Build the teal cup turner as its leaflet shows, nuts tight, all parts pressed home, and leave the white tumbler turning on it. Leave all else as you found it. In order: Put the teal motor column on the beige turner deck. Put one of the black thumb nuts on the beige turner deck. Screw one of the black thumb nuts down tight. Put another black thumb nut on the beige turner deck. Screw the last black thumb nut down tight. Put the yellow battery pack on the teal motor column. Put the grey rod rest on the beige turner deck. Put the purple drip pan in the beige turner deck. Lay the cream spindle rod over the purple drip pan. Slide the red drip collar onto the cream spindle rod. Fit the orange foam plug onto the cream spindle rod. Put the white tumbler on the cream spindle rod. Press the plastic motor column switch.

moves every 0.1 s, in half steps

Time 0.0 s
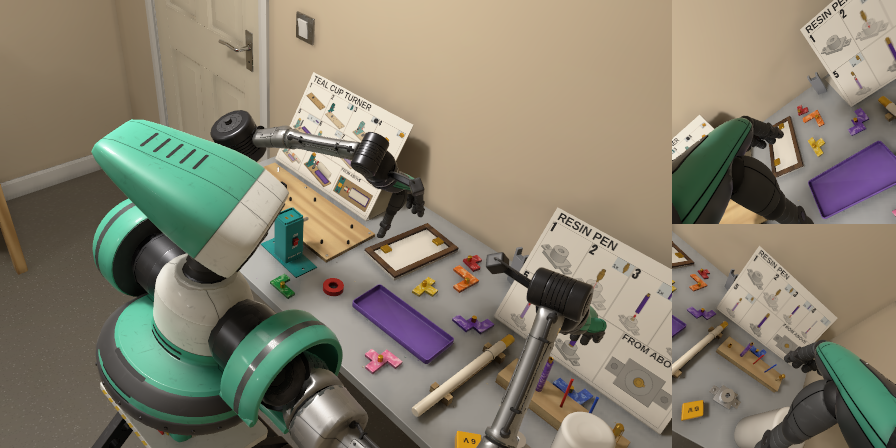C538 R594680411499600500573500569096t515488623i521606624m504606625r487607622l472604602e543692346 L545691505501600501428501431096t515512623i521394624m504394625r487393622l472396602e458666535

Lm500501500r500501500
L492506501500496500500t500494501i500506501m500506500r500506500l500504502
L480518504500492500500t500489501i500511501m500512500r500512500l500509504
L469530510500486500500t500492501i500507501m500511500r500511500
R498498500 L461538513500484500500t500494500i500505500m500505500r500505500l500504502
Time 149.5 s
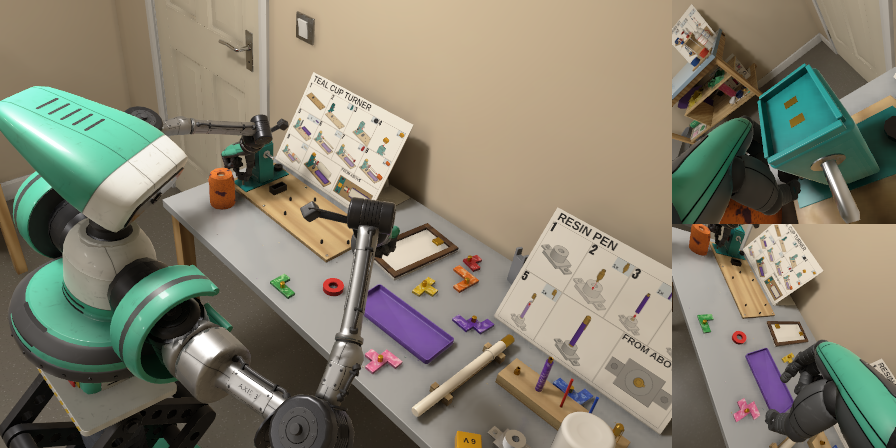C538 R524690466500600500521500598023t515521624i515573625m506543574r490541566l479539560e502686374 L445752636501600498575498434012t516473624i516436625m506455562r490457556l478458551e394687574

hold
hold
L502500500
L506502502
hold
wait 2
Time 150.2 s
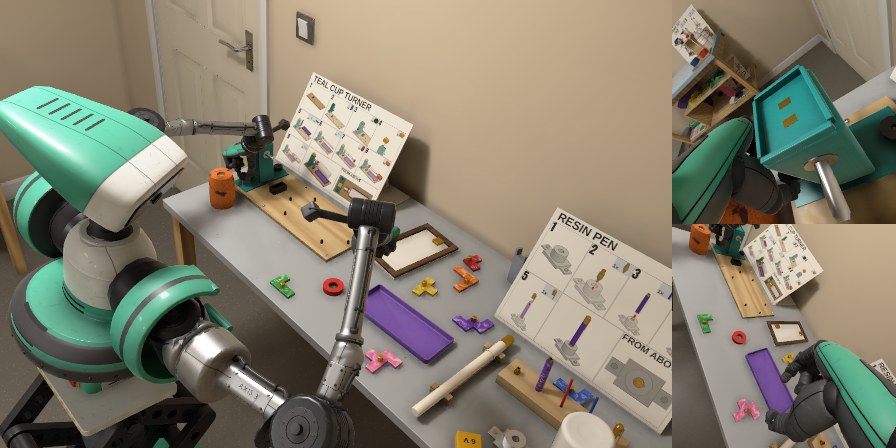C538 R524690466500600500521500598023t515521624i515573625m506543574r490541566l479539560e502686374 L446753636501600498575498434012t516473624i516436625m506455562r490457556l478458551e395687573

hold
L500500498
L500502498500498500500
L498504498
L498506500
L496504500
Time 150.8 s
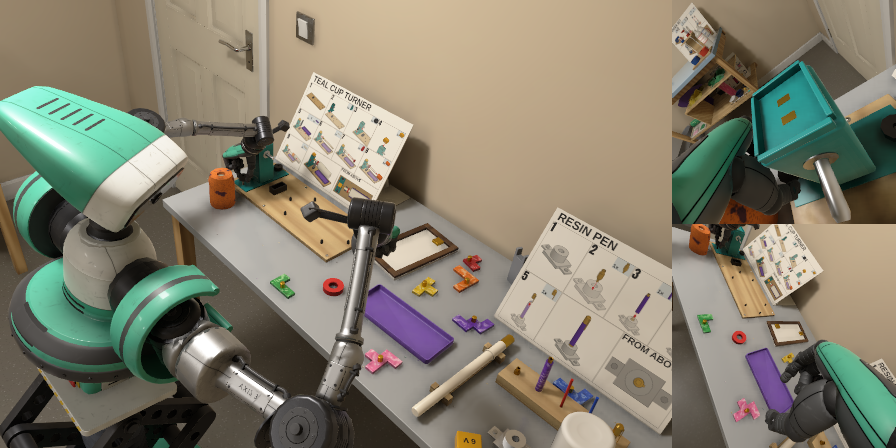C538 R524690466500600500521500598023t515521624i515573625m506543574r490541566l479539560e502686374 L446754636501600498575498434012t516473624i516436625m506455562r490457556l478458551e395688573

L496504500
hold
L498504498
L500506500
L500510500
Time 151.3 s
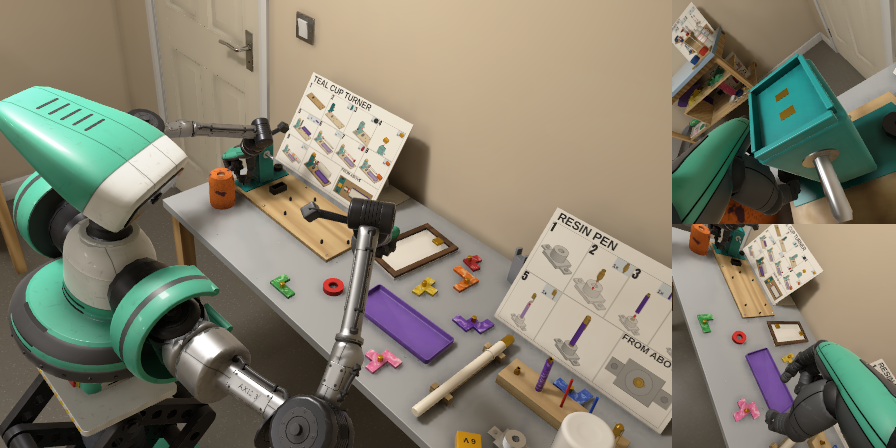C538 R524690466500600500521500598023t515521624i515573625m506543574r490541566l479539560e502686374 L446755636501600498575498434012t516473624i516436625m506455562r490457556l478458551e395688573

L500510502
L500512500
L500508500
L500498500
hold
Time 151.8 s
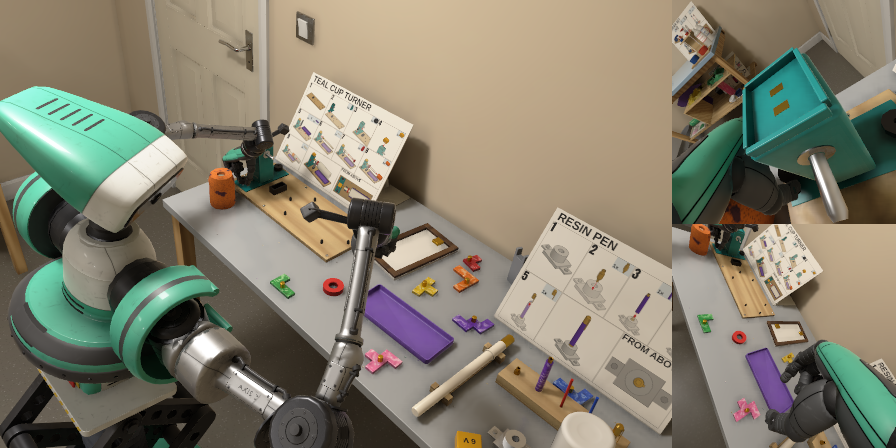C538 R524690466500600500521500598023t515521624i515573625m506543574r490541566l479539560e502686374 L446756636501600498575498434012t516473624i516437625m506455562r490457556l478458551e395689573

hold
L498500500
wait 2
Lt501484496i502515495
Lt500497499i500502499m500500502r500500501l500500501
Lt500505500i500495500r500501502l500501502
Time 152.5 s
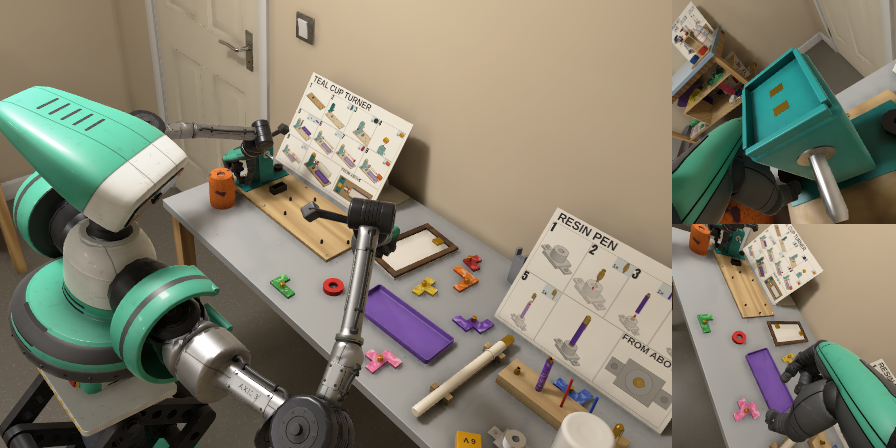C538 R524690466500600500521500598023t515521624i515573625m506543574r490541566l479539560e502686374 L446756636501600498575498434014t516474624i516436625m506455563r490458557l478458551e395689573

Lm500500503r500501503
Lt501503500i499497500l501501502
Lt502501500m500500502r500500502
Lm500500502l501500502
Lt501497500i500503500r500500502
Lt500489498i501511498m500500502
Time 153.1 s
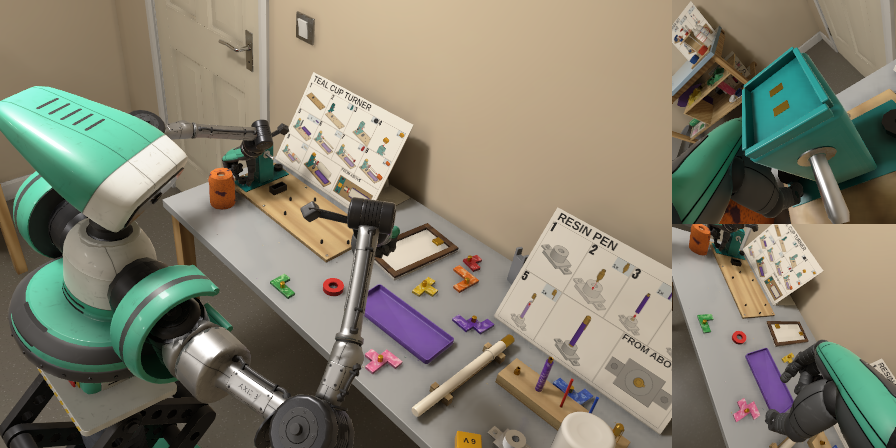C538 R524690466500600500521500598023t515521624i515573625m506543574r490541566l479539560e502686374 L446756636501600498575498434017t517476624i515433625m506456567r490458561l479460555e395689573

Lt500482496i502518496
Lt500480495i503519495
Lt496482496
Li504518494m500500501l500500501
Lt496481495r500500501
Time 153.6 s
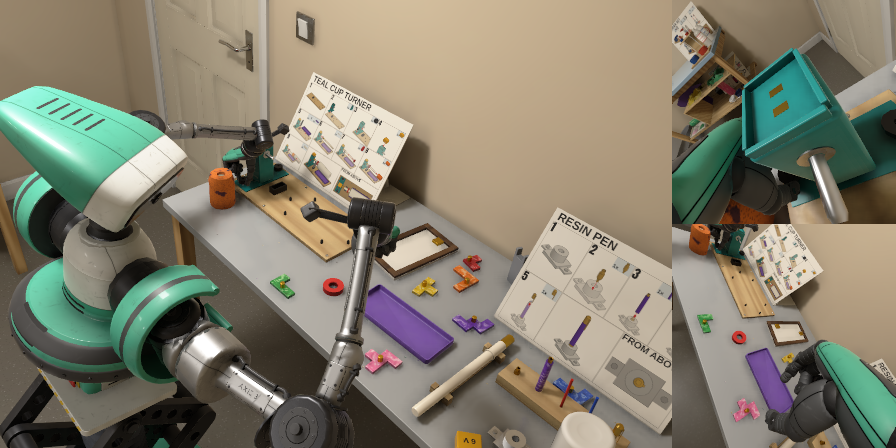C538 R524690466500600500521500598023t515521624i515573625m506543574r490541566l479539560e502686374 L446756636501600498575498434012t514474624i517438626m506456568r490458561l479460556e395689573

Lt498480495i504518493
Lt499479495i503519493
Lt500478495
Lt502478496i500519494
Lt503478496i498519494
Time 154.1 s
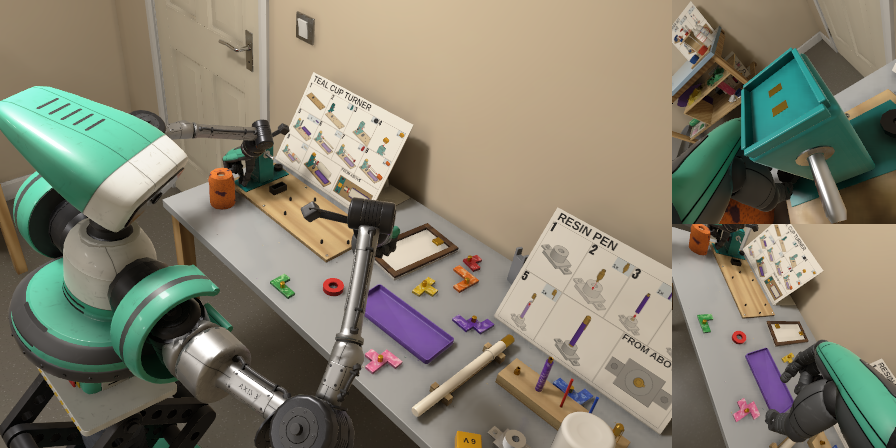C538 R524690466500600500521500598023t515521624i515573625m506543574r490541566l479539560e502686374 L446756636501600498575498434006t505469624i527441625m506456569r490458562l479460556e395689573

hold
Lt496499500i503500500
Lt495502500i504497500
Lt497503500i502496500
Lt504506500i497493500
